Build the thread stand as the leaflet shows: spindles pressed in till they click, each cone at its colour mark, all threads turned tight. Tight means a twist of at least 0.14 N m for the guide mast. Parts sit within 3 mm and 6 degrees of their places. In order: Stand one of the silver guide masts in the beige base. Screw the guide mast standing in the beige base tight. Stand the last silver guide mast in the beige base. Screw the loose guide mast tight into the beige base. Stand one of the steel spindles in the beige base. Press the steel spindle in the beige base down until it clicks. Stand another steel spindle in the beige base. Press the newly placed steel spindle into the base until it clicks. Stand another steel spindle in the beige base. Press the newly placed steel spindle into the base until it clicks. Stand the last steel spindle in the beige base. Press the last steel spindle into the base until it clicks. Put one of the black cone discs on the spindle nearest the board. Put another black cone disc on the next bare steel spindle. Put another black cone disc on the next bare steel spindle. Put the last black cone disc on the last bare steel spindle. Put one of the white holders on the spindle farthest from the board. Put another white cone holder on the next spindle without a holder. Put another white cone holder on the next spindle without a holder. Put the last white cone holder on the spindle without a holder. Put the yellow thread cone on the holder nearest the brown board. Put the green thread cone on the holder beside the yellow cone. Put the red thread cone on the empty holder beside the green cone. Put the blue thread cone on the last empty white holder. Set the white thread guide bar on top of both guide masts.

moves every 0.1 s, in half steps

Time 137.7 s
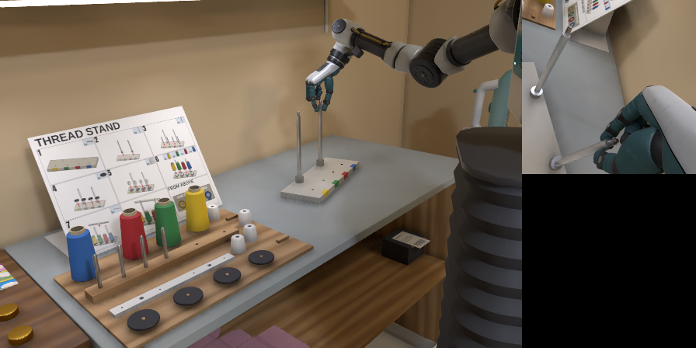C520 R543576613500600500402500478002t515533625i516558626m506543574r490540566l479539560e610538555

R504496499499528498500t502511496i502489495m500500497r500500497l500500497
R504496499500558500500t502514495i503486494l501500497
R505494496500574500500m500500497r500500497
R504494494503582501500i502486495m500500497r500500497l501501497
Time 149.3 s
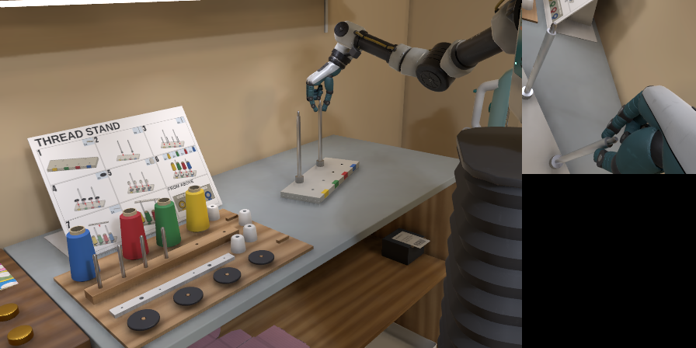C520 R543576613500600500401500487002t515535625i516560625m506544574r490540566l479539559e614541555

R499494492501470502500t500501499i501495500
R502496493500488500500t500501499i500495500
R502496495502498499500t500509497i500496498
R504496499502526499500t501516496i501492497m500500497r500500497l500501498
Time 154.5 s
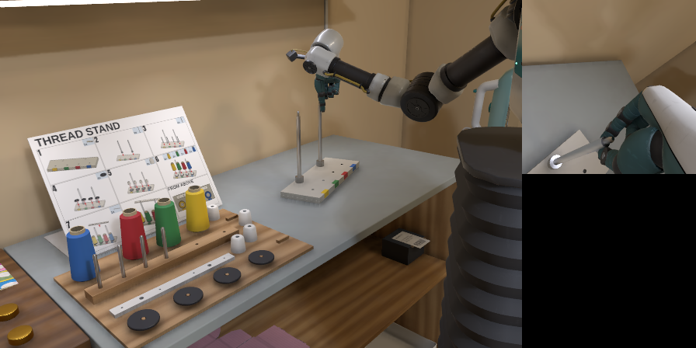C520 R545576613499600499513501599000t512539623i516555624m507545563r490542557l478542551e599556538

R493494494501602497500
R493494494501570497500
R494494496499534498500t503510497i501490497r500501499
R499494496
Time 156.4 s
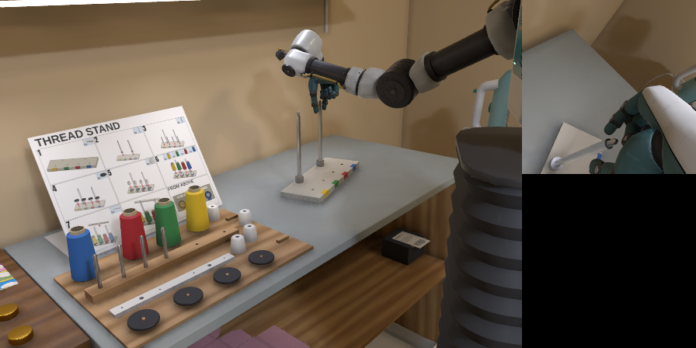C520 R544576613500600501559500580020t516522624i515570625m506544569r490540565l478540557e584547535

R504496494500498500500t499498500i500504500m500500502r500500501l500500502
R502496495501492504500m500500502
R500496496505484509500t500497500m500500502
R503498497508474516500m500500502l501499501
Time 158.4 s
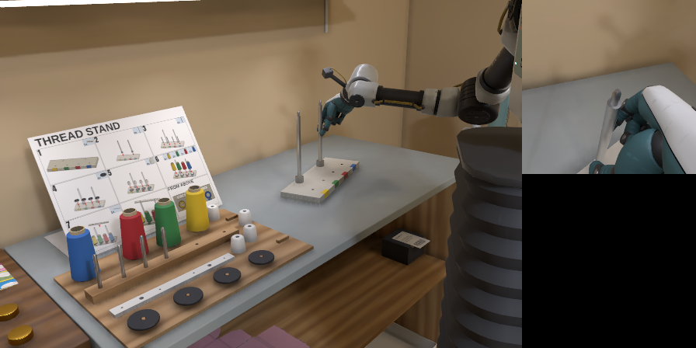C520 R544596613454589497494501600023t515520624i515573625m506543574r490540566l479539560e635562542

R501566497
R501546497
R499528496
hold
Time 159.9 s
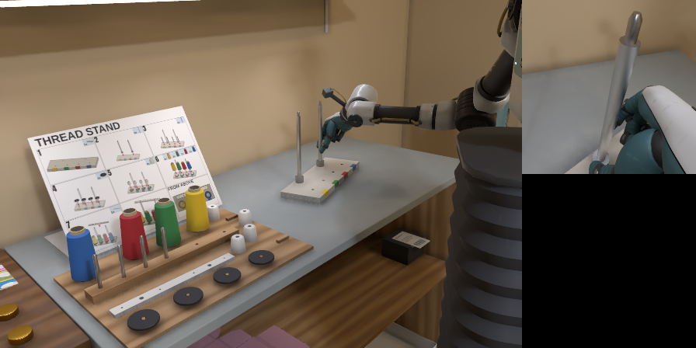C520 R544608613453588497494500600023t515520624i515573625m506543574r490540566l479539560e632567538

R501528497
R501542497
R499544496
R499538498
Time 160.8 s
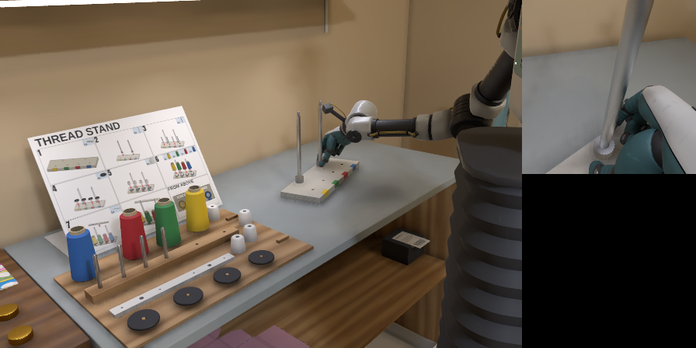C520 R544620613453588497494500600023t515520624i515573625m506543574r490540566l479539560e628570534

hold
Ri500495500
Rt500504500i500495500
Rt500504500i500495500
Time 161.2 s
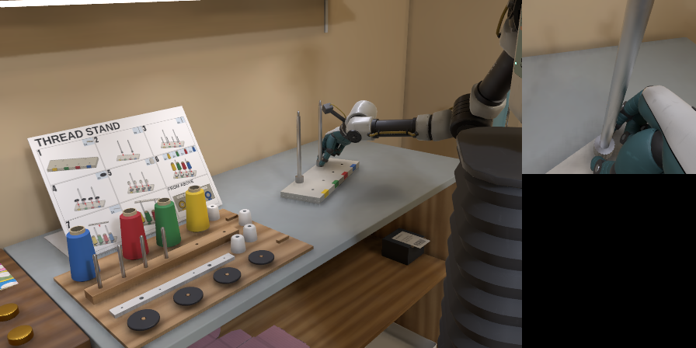C520 R544620613453588497494500600014t515526624i515567626m506543574r490540566l479539560e628570534

Rt500504500i500494500
Rt500504500i500494500
Rt500504500i500499500
Rt501514496i502484495m500500499r500500499l500500499
Rt503529488i506469486m500500497r500500497l500500497
Rt505540479i509459476l501500497
Rt505539480i509460477m500500497r500500497l501501497
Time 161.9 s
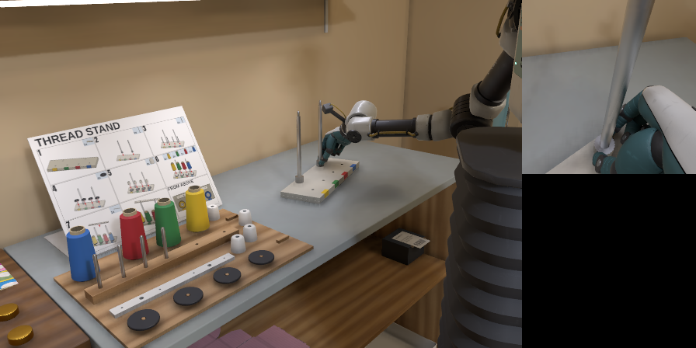C520 R544620613453588497494500600007t515531624i515562625m506544572r490540563l479539557e628570534

Rt505540480i509459477m500500497r500500497l501501497
Rm500500497
Rm500500497r500500497l500500498
hold
R501496497500504500500m500500497r500501497l500500498
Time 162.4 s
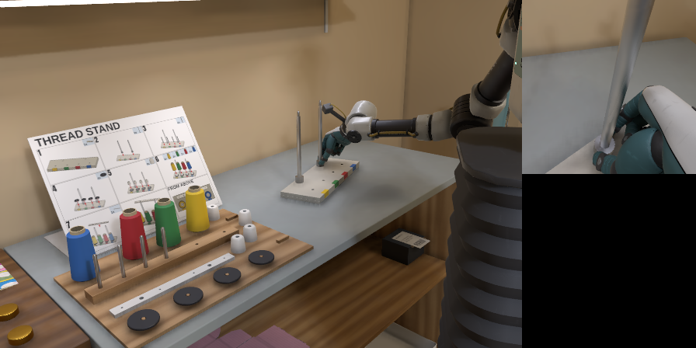C520 R544620613453588497494500600007t515531624i515563625m506544568r490540559l479540554e628570534

R501496497500514500500
R500496496500524500500m500500497r500501498l500501498
R500496496500526500500
R500496496500526500500m500501498r500501499l500501499
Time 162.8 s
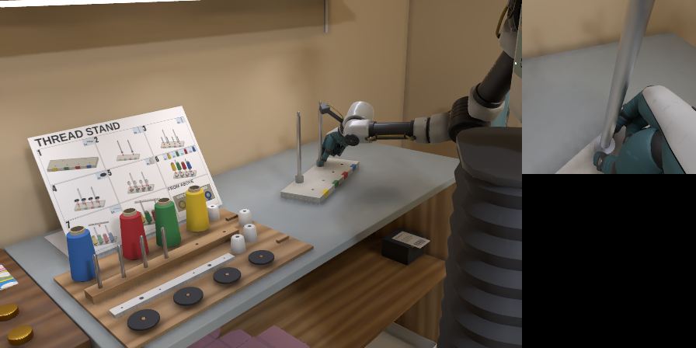C520 R544620613453588503507500600007t514531624i515563626m507544565r490541557l478541551e626571532

R500496496500526500500
R501496497500524500500
R501496497502518499500i509459476m500500499r499501499l500501500
R503496497502512499500
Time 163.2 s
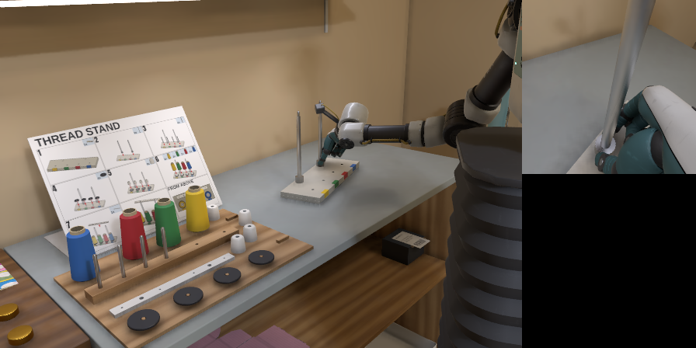C520 R544620613454588510522500598008t513531624i515563626m507545563r490542556l478541551e622573530

R503496497502510499500
R503496497499510498500
R503496497499510498500
R503496497500508500500t509539480r500501500
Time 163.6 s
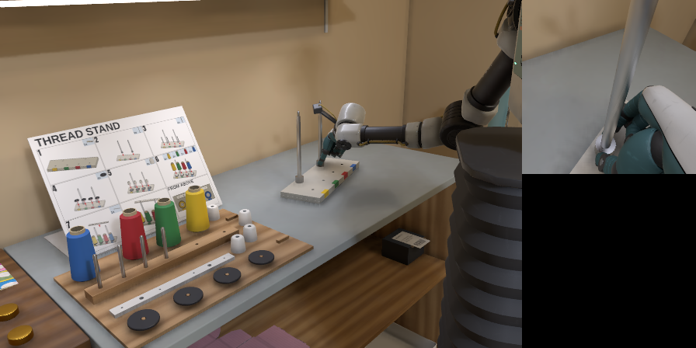C520 R544620613455588513528501596007t512532624i516563626m507545563r490542556l478542551e620573529

R503498497502510499500
R503496497502510499500
R503496497502510499500
R503496497500510500500
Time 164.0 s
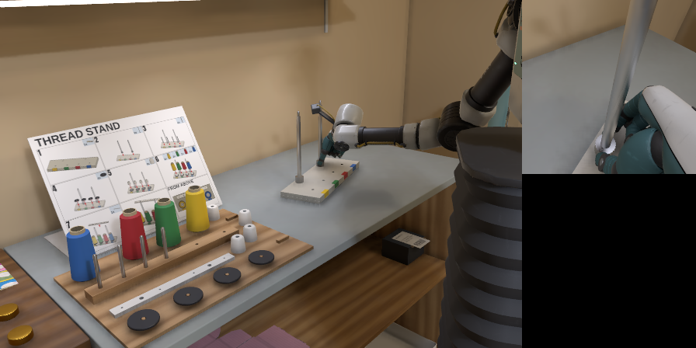C520 R544620613456588516533500594007t512532624i516563626m507545563r490543556l478542551e618573528

R503496497500510500500
R503496497500510500500t511539480
R503496497502510499500
R503496497502510499500
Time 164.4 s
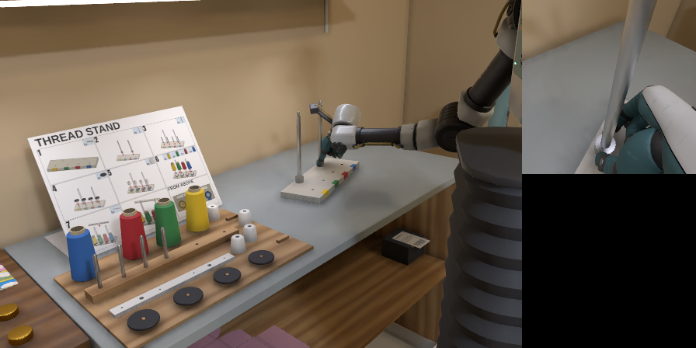C520 R544620613456588518539500592007t513532624i516563626m507545563r490543556l478542551e616573527

R501496497500498500500
hold
hold
hold
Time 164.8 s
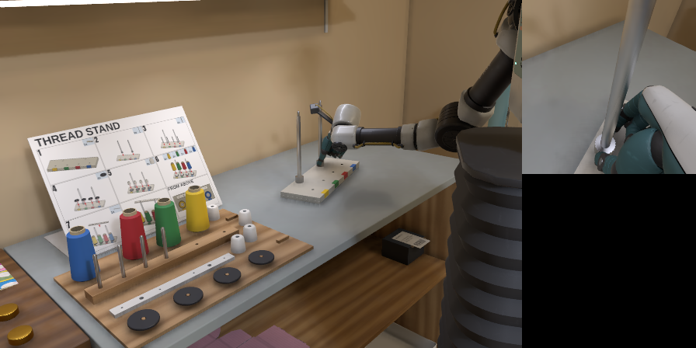C520 R544620613456588517538501593007t513532624i516563626m507545563r490543556l478542551e617573527

hold
Rt508530487i506467484
R501496497502500499500t503511497i502488496
R502496499502488499500t500499500i500501500
R503496501500476500500t500497500i500503500
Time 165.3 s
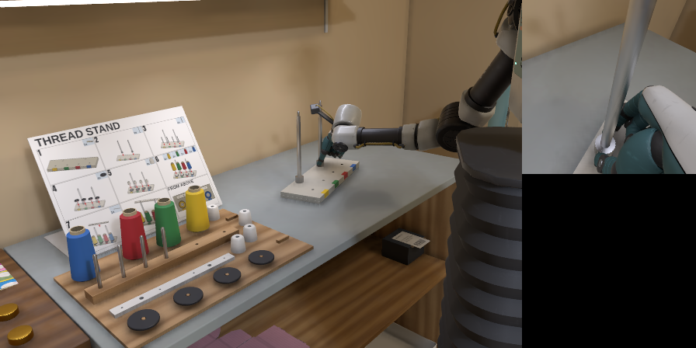C520 R544620613456588516533500594010t513530624i516565626m507545563r490543556l478542551e617573527

R503496503500468500500t500495500i500504500
R503498501500468500500t501490500i500509499m500499505r500498503l501498503
R503496501500468500500i499507499m500499506r500499503l500499503
R500496500500466500500t501496501i499503500m500500506r500498506l500499504
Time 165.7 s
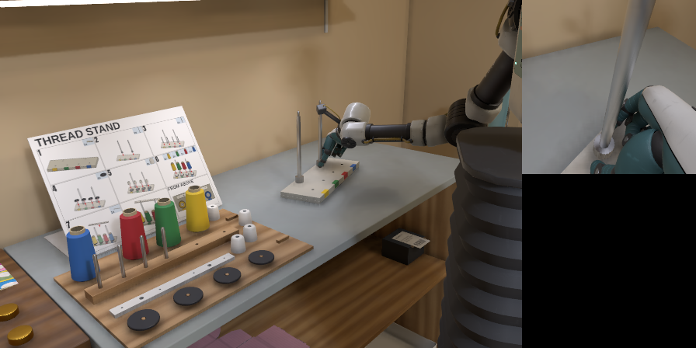C520 R544620613454588505512500599023t514520624i515573625m507544568r490542559l478541554e623572531

R501494502501466502500m500500506r500500504l500499502
R500496500500468500500t501501500m500500505r500500504l500500502
R502494499500480500500m500500502r500500502l501499504
Rm500500502r500500502l501499503
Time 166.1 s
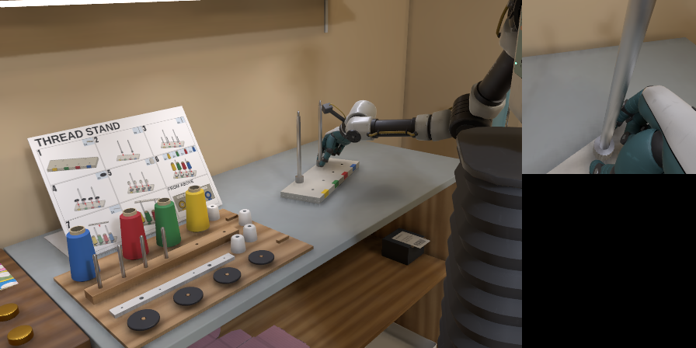C520 R544620613453588497494500600022t515521624i515573626m507544573r490541564l478540558e627570534

Rr500500502l501499503
Rt500504500i500494500r500499502
hold
Rt500504500i500494499
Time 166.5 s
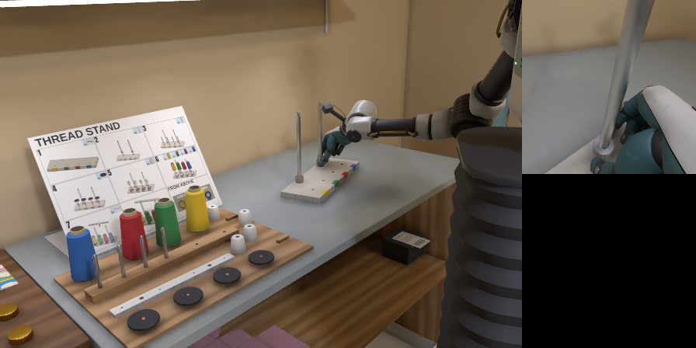C520 R544620613453588497494500600016t515524624i515567626m507544574r490540566l479539560e628570534

Rt500504500i500494500
Ri500495500
Rt500504500i501495500
Rt500504500i500500499
Rt500508498i501490497
Rt502523492i504474490m500500497r500500497l500500498
Rt505536483i508462480l501500497
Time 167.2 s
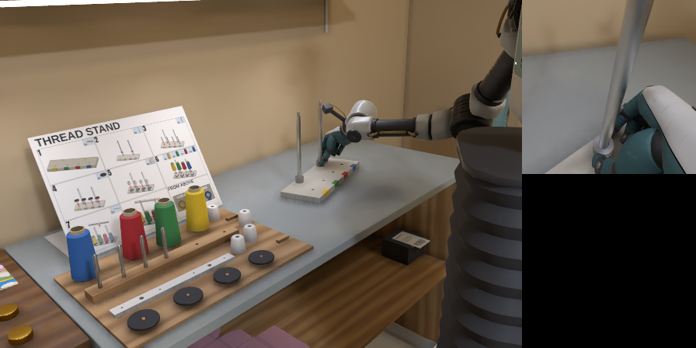C520 R544620613453588497494500600009t515529624i515563625m507544573r490540565l479539559e628570534

Rt505539481i509460478m500500497r500500497
Rt504532486i507466483m500500497r500500497l501501497
Rt503524491i505473489m500500497r500500497
Rt502516495i504480493m500500497r500500497l500500498
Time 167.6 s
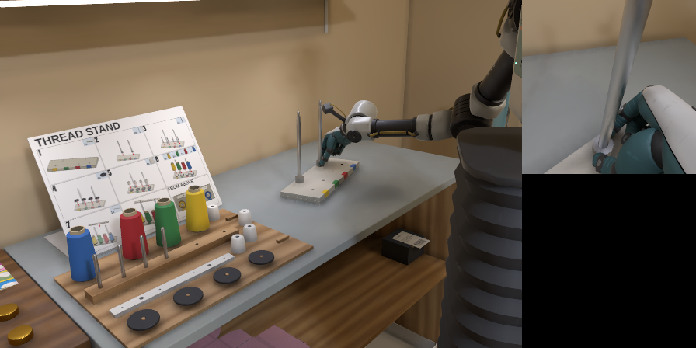C520 R544620613453588497494500600009t515530624i515562625m507544569r490540561l479540555e628570534

Rm500500497r500500497l500500498
Rm500500497l500500498
R499496496500504500500t503524491i503474489m500500497r500501497l500501498
R499496496500514500500t503528489i503470486m500500497l500501498
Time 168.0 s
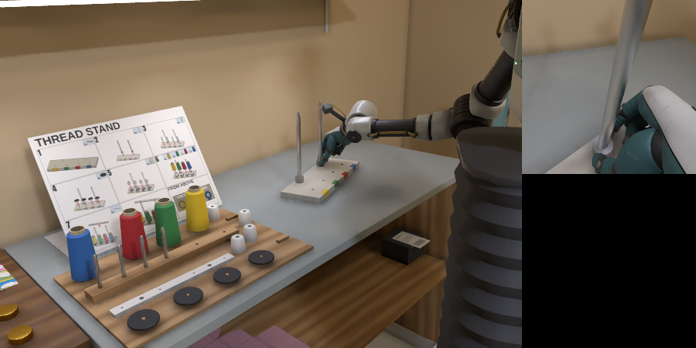C520 R544620613453588498496500600009t515529624i516562625m507544565r490541558l479540552e628570534

R498496494500522500500t504530488i505468485
R498496494501526502500t505534485i506465482m500501498r500501499l500501499
R498496494501526502500t507537482i507462478
R498498494500528500500t508538481i508461477r500502499
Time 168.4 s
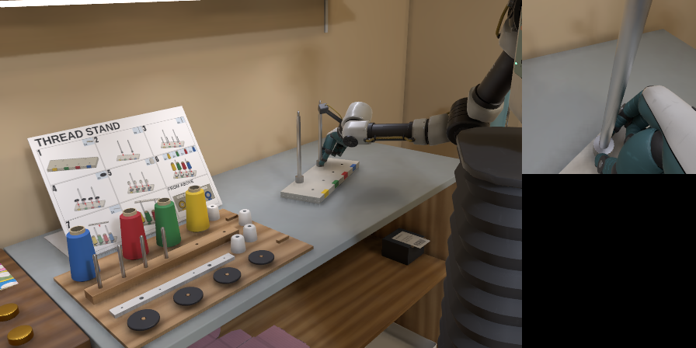C520 R544620613453588506513500599008t512530623i516562625m507545563r490542556l478541551e625572531

R499498496500528500500i508460477
R499498496502528499500t510537482
R500498496502524499500
R500498496500516500500
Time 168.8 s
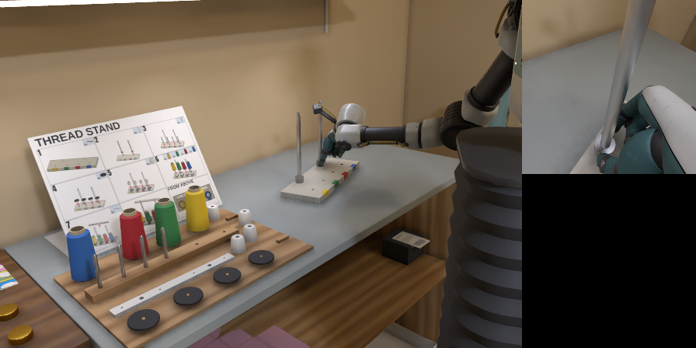C520 R544620613455588513528500596007t510531623i516563626m507545563r490543556l478541551e620573529

R501498497500512500500
R501498497500510500500
R501498497501510497500t514536482
R501498497501510497500
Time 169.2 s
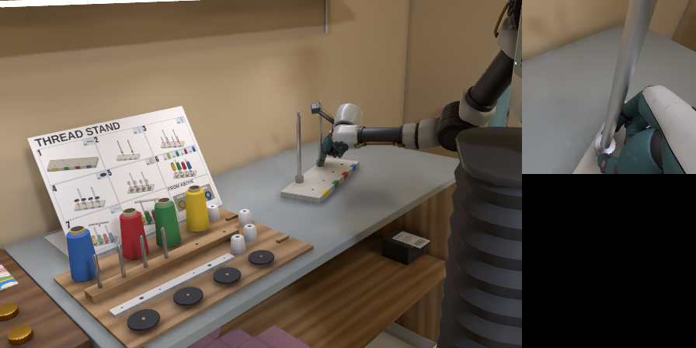C520 R544620613456588516535500594007t510532623i516563626m507545563r490543556l478541551e618573528

R501498497502510499500
R501498497500510500500
R501498497500510500500
R501496497500498500500t516536482i508460477
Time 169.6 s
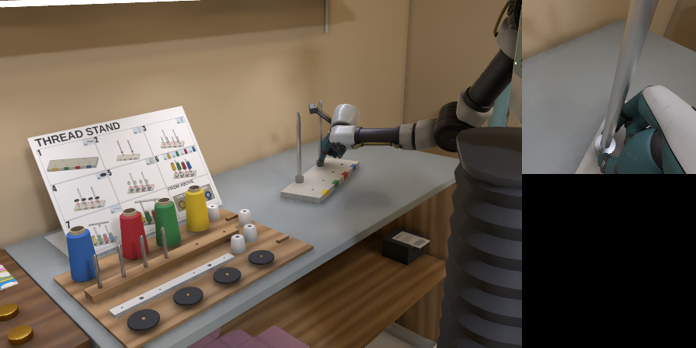C520 R544620613457588518540501592007t510532622i517563626m507545563r490543556l478541551e616573527

hold
hold
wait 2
Rt509519494i503478492
Rt500499500i500499500
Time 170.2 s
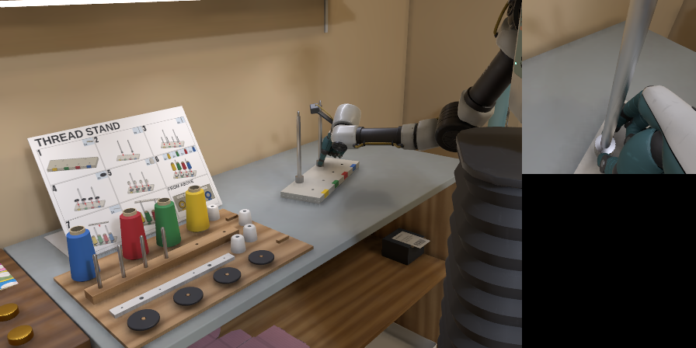C520 R544620613456588517537500593008t510531623i516563626m507545563r490543556l478541551e617573527

Rt500498500i500502500
Rt500496500i500504500
Rt502491500i500509499m500499503r500499502l500499501
Rt503490501i499509499m500499507r500497503l500499504
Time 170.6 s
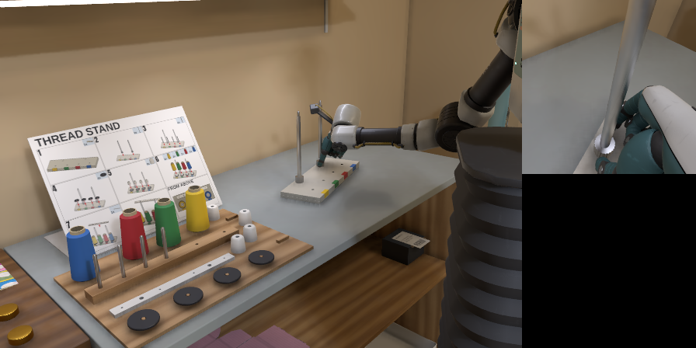C520 R544620613457588517537500593015t510527623i516568626m507545563r490542556l478541551e617573527

Rt504493501i499505499m500498507r500498506l500499503
Rt503498501i499501500m499500506r500499504l501499505
R499486498m499500505l501499504
R499468498r500500502l501499504
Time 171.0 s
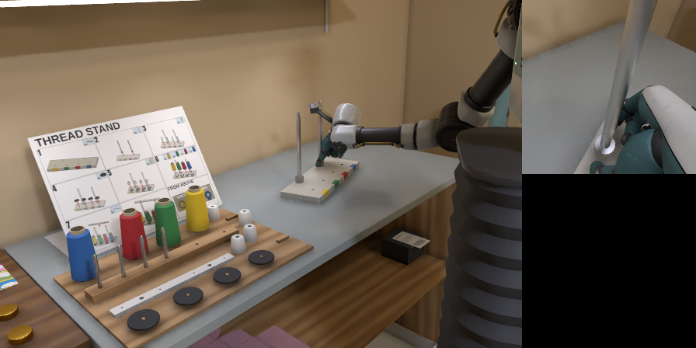C520 R544619613457588517538500593023t514520624i515574625m506543573r491540562l479539557e617573527

R502442499l500500502
R501420497r500500502l500500502
R501406497m500500501r500500502l500500501
R501402497
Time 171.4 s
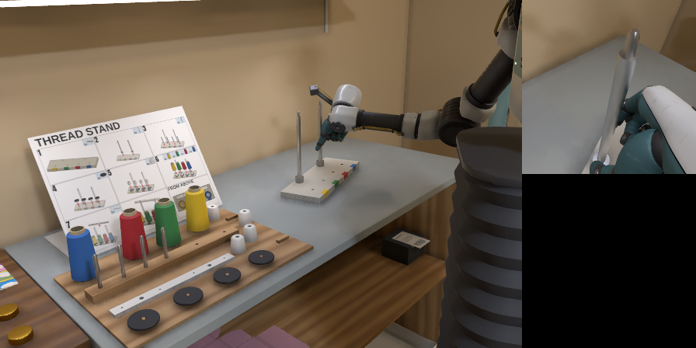C520 R544604613456588517538500593023t515520624i515574625m506543574r491540564l479539560e619571531

R501402497r500500502
R499400498
R499398498
R499400498
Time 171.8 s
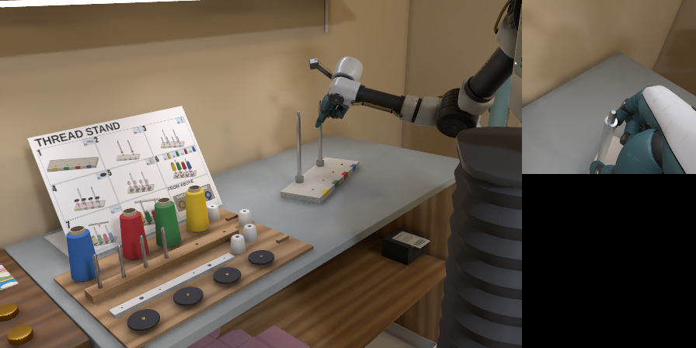C520 R544585613456588517538500593023t515520624i515574625m506543574r491540566l479539560e620567536

R501402497
R501406497
R499418496t500504500i500495500
R497436497500498500500
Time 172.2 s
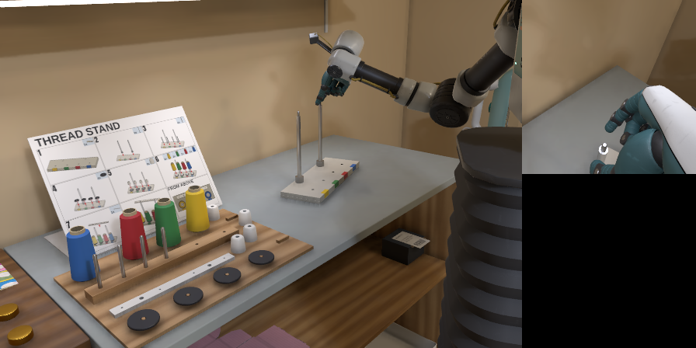C520 R544568613456588517537500593020t515522624i515572625m506543574r491540566l479539560e618561542

R486456486499494498500t500504500i500495500
R469470469498488494500t500503500i500496500
R443476447498480490500t500500501i500499500
R419482429497472486500t501509498i501490497m500500499r500500499l500500499
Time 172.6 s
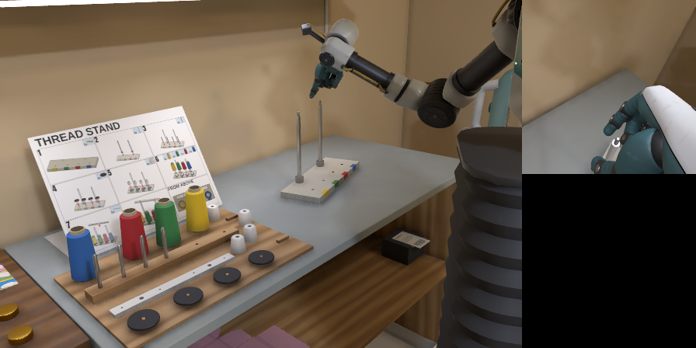C520 R536563606459590512528500596015t515525624i515568625m506543574r491540566l479539560e610561540

R401486416496466484500t500502500i499498500m500501500r499500500l501500500
R389488408497462482500t501510498i501491498m500500499r500500499l500500499
R391490407500460483500t500497501i500504501m500500501r500500501l500500501
R392490411501460485500t500497501i500503501m500500501
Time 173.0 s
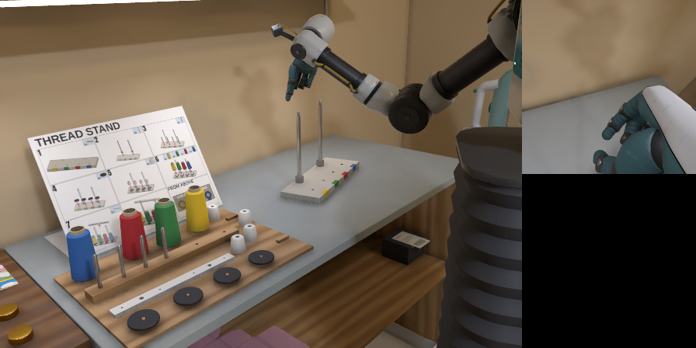C520 R515561588468595501503500600008t515531624i516563624m506543574r490540566l479539559e588560526

R406492423499466487500
R422494436500472489500
R441496452502478493500
R462496468500484496500
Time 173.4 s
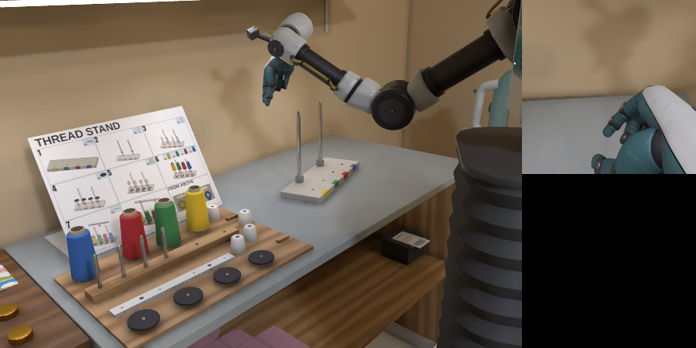C520 R501561577476597496484500599012t515528624i516566626m506543574r490540566l479539560e575555516

R479496480
R492496490500496500500
hold
hold
hold
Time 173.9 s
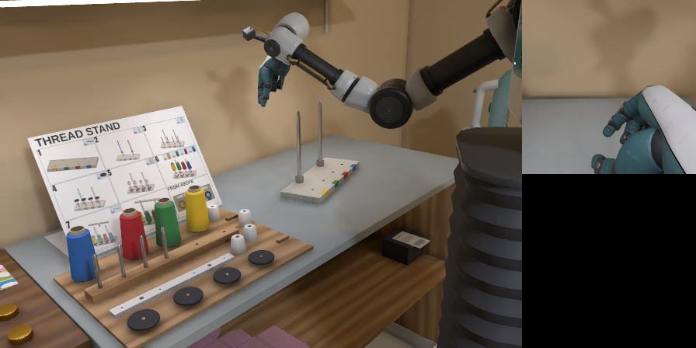C520 R499561575476597495481500598012t515528624i516566626m506543574r490540566l479539560e574554515

B501501503
B504504513
B507508527
B511512542
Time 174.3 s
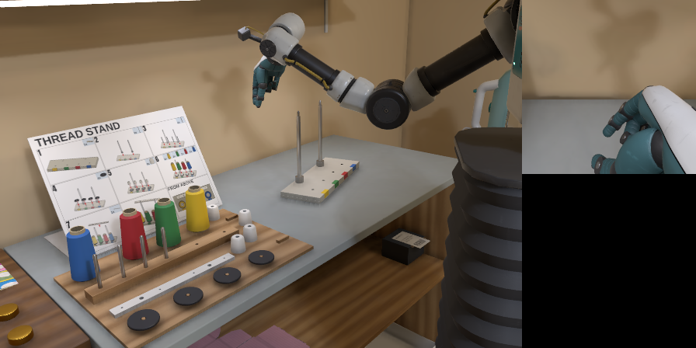C520 R493561570476597494478500598012t515528624i516566626m506543574r490540566l479539560e569554512

B515516555
B518519565
B519522573
B519523576
